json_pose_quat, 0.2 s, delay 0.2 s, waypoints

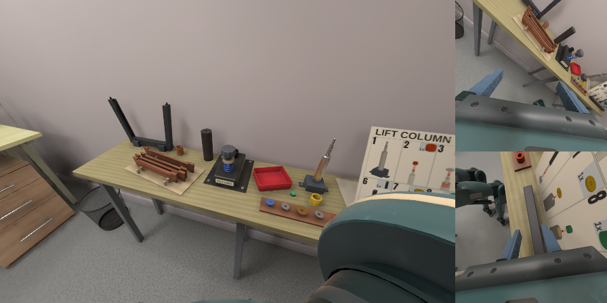R 1 -662 79, 41 43 -81, 71 -71 -2, 41. L 431 280 219, 49 -62 -61, -45 -78 43, 110. Base. Head -28 34. Camera 107 -42 465, 73 -39 -56, -47 -88 0
{"right": {"position": [0.001, -0.662, 0.079], "rotation": [0.126, -0.880, -0.362, -0.282], "gripper": 0.041}, "left": {"position": [0.431, 0.280, 0.219], "rotation": [0.297, 0.887, -0.145, 0.323], "gripper": 0.110}, "base": [0.000, 0.000, 0.000], "head": [-0.492, 0.597]}

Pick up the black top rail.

{"right": {"position": [-0.018, -0.685, 0.069], "rotation": [0.115, -0.884, -0.357, -0.279]}}
